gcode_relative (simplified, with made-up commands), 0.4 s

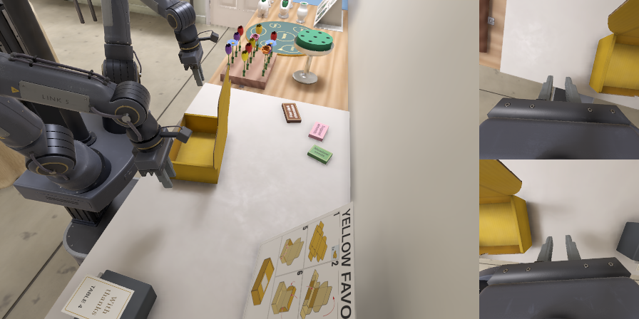R 399 -229 143, 20 2 -98, 11 -99 0, 25. L 351 232 143, 21 5 -98, 10 -99 -2, 24. Base. Camera 618 -630 686, -8 68 -73, 98 17 6

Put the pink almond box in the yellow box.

T1 G91 G1 X2.2 Y1.2 Z-0.7 A-0.1 B0.1 C0.0 S25.0
T2 G91 G1 X2.3 Y1.2 Z-1.2 A-0.1 B0.1 C0.0 S24.1
M100 (base) 54.0 22.1 -3.4
